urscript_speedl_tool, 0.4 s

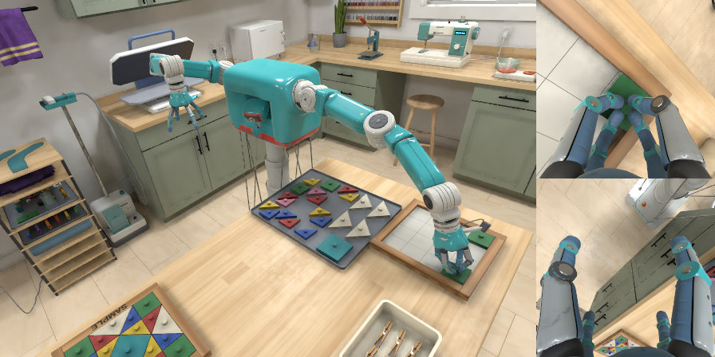R -365 469 1130, 0 100 0, 68 0 -73, 126, tips 0 -73 123, 72 0 123, 0 72 123, -72 0 123. L 444 726 568, 24 92 -30, 59 -38 -71, 11, tips 0 13 123, 12 0 123, 0 -12 121, -13 0 123. Base. Camera 766, -5 56 83, 100 10 0

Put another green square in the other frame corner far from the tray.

speedl(in_tool([0.000, 0.000, 0.000, 0.00, 0.00, 0.00]), a=5) # right
rq_move(0) # right
set_thumb([0.000, 0.000, 0.000]) # right
set_index([0.000, 0.000, 0.000]) # right
set_middle([0.000, 0.000, 0.000]) # right
set_ring([0.000, 0.000, 0.000]) # right
speedl(in_tool([-0.001, -0.001, 0.003, 0.00, 0.00, 0.00]), a=5) # left
rq_move(237) # left
set_thumb([0.000, 0.000, 0.000]) # left
set_index([0.000, 0.003, 0.000]) # left
set_middle([0.000, -0.007, 0.001]) # left
set_ring([-0.001, 0.003, 0.002]) # left
set_base([0.000, 0.000, 0.000])
